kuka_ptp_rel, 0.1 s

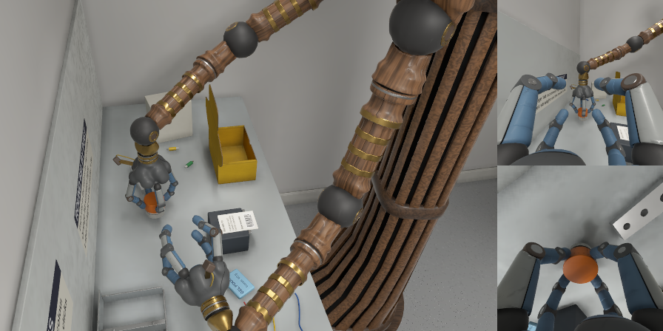R joints -2 55 -85 46 61 -69 -159, 715 89 55, 0 0 -100, -86 -51 0, 58, tips 0 -38 178, 39 0 178, 0 40 178, -39 0 178. L joints 44 15 8 66 97 -115 40, 569 417 280, 45 -87 21, -69 -19 70, 79, tips 0 50 179, 50 0 179, 0 -49 179, -50 0 179. Torso joints 581. Base. Camera 448 1104 1100, -3 -76 -65, -100 -1 5

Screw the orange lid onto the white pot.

R: PTP_REL {A1 -0.25, A2 -0.06, A3 0.11, A4 -0.53, A5 0.08, A6 0.22, A7 -0.27}
R: GRIP(42.9)
L: PTP_REL {A1 -0.01, A2 0.05, A3 -0.01, A4 -0.10, A5 -0.03, A6 0.02, A7 -0.04}
L: GRIP(80.0)
